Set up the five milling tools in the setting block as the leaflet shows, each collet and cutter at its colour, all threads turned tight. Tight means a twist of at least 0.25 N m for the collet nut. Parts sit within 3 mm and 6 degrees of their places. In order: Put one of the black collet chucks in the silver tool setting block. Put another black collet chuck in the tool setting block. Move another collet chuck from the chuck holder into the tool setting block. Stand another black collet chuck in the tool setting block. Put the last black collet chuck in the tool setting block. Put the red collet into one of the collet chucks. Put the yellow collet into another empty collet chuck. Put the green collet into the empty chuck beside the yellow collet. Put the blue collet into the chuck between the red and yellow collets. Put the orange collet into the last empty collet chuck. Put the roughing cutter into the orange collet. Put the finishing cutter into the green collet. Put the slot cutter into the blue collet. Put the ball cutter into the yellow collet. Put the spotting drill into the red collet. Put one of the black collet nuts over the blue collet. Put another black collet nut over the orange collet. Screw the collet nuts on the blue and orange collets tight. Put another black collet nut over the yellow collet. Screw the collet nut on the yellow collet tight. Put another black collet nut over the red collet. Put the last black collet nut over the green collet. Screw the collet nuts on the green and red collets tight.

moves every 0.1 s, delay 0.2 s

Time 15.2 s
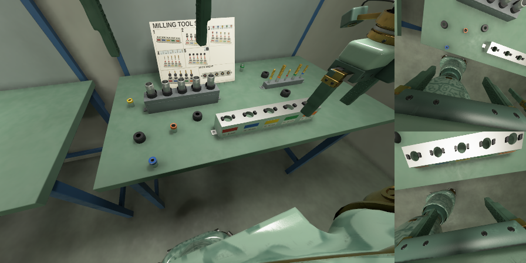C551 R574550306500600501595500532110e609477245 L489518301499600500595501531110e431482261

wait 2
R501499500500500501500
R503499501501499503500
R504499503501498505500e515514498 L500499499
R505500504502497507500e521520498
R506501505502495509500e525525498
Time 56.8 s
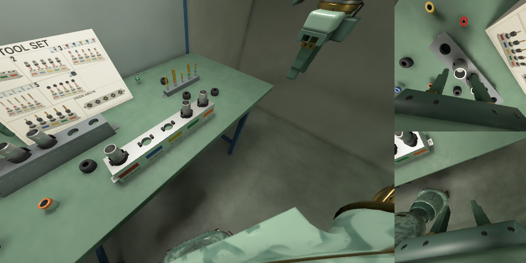C551 R568545335500600501577500564049e619513289 L372573297500600500517500599053e369523224

L500515498
L500508499
hold
L500500500
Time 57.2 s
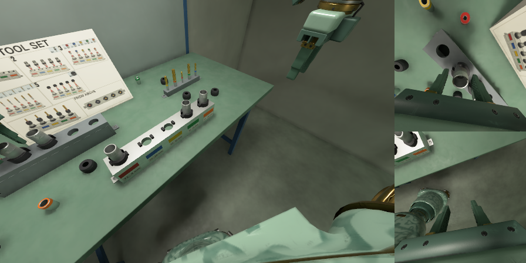C551 R568545335500600501577500564049e619513289 L372580296500600500517500599053e368526224

L500500500500500501460
L500500500500500501460
L501499500500500500460
L501499499500500500490
L500499499500500500490
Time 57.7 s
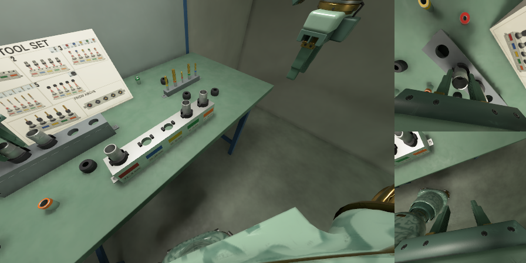C551 R568545335500600501577500564049e619513289 L372580297499600500517500599031e369526224

L500499499500500500490
hold
hold
L500489500
L500477500
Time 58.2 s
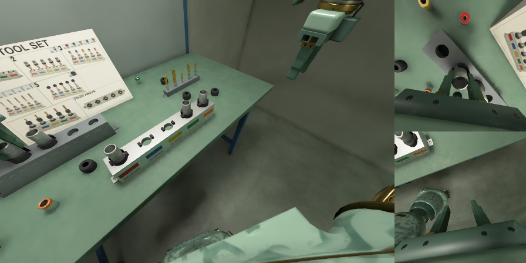C551 R568545335500600501577500564049e619513289 L372580297499600500517500599031e368526224

L501462500
L504453500
L518458503
L534471506
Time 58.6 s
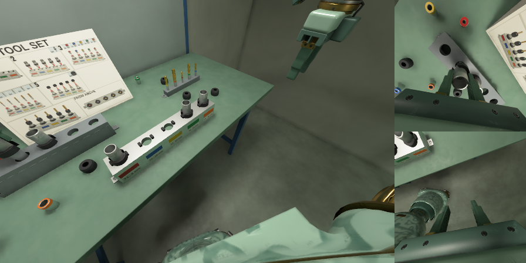C551 R568545334500600501577500564049e619513289 L373567296499600500517500599031e370520224

L546484507e507487512
L551490507500500499500
L553493507
L553495508
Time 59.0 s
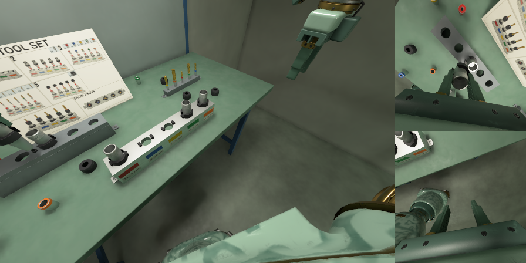C551 R568545334500600501577500564049e619513288 L390559299499600500517501599031e373515229

L553496508
L553495508
L553495508
L553495508
